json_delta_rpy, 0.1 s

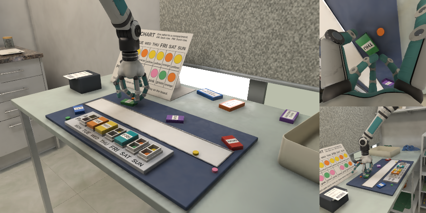R 648 255 46, 1 -1 -100, 35 -94 1, 63, tips 0 -66 146, 112 -37 130, 16 22 146, -15 21 147, 7 2 133. Base. Camera 151 -470 383, 61 69 -40, 75 -66 -1

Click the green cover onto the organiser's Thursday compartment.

{"arm": {"position": {"x": 0.3, "y": 0.2, "z": -4.3}}}
